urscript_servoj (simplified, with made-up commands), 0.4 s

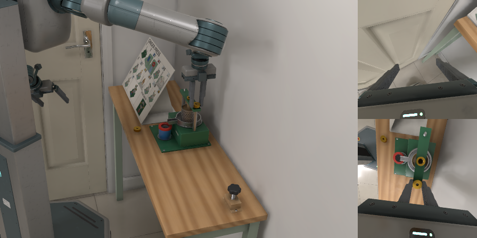R joints 65 76 -94 113 72 -67 167, 448 -469 205, 0 0 -100, 81 -58 0, 30. L joints -31 28 -23 114 -18 -48 -101, 317 284 -12, 58 6 -81, 47 -84 27, 128. Torso joints 931. Base. Camera -865 -1281 1059, 71 48 -52, 59 -81 5
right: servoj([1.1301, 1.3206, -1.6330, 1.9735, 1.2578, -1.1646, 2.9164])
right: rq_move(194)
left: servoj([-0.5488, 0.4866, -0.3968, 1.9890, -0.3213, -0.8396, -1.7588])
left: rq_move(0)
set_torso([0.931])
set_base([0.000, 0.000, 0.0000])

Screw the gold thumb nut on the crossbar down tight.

right: servoj([1.1332, 1.3249, -1.6308, 1.9777, 1.2629, -1.1694, 2.9138])
right: rq_move(130)
